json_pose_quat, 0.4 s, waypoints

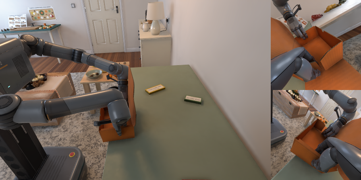R 651 -168 832, 1 -3 -100, -19 98 -3, 3, tips 17 37 123, 24 57 123, 6 57 122, -14 43 57. L 618 57 800, -14 -3 -99, -19 98 0, 0, tips 16 -36 123, 24 -50 125, 6 -50 124, -13 -49 121. Base. Camera 792 -710 1406, -8 84 -53, 100 6 -6
{"right": {"position": [0.651, -0.168, 0.832], "rotation": [0.003, -0.096, 0.995, -0.016], "gripper": 0.003, "thumb": [0.017, 0.037, 0.123], "index": [0.024, 0.057, 0.123], "middle": [0.006, 0.057, 0.122], "ring": [-0.014, 0.043, 0.057]}, "left": {"position": [0.618, 0.057, 0.800], "rotation": [0.073, 0.095, -0.993, 0.009], "gripper": 0.000, "thumb": [0.016, -0.036, 0.123], "index": [0.024, -0.050, 0.125], "middle": [0.006, -0.050, 0.124], "ring": [-0.013, -0.049, 0.121]}, "base": [0.000, 0.000, 0.000]}

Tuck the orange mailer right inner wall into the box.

{"right": {"position": [0.651, -0.171, 0.802], "rotation": [-0.003, -0.100, 0.995, -0.017], "gripper": 0.000, "thumb": [0.018, 0.047, 0.120], "index": [0.024, 0.054, 0.123], "middle": [0.006, 0.055, 0.122], "ring": [-0.013, 0.042, 0.057]}, "left": {"position": [0.618, 0.058, 0.791], "rotation": [0.084, 0.093, -0.992, 0.007], "thumb": [0.019, -0.058, 0.115], "index": [0.023, -0.039, 0.120], "middle": [0.006, -0.044, 0.121], "ring": [-0.013, -0.047, 0.120]}}
